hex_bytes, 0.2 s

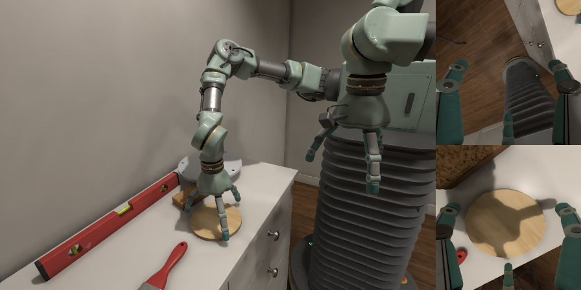R -38 447 522, 0 100 -1, 96 0 -27, 142, tips 0 -91 142, 78 45 142, -79 45 142. L 258 251 418, 0 100 0, -82 0 57, 142, tips 0 82 147, 71 -41 147, -71 -41 147. Camera 471, -3 40 91, 100 8 0

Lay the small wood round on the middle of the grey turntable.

801801822800800800000800800800800800800800800800800800800800800800000800800800800800800800800800
